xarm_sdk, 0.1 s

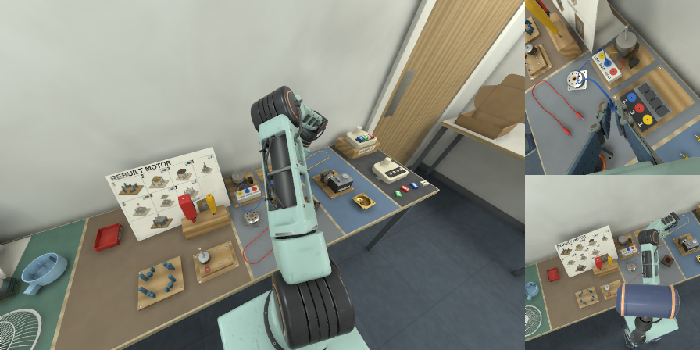R 530 -241 156, 11 41 -91, 94 -33 -3, 10. Base. Camera -6 101 758, 65 -30 -70, -41 -91 0
arm.set_servo_cartesian([530.5, -240.5, 155.8, -178.3, -24.8, 70.2])
arm.set_gripper_position(62)
base.move(0.0, 0.0, 0.0)

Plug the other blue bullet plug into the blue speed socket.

arm.set_servo_cartesian([572.2, -245.7, 136.8, -179.2, -36.3, 74.1])
arm.set_gripper_position(0)
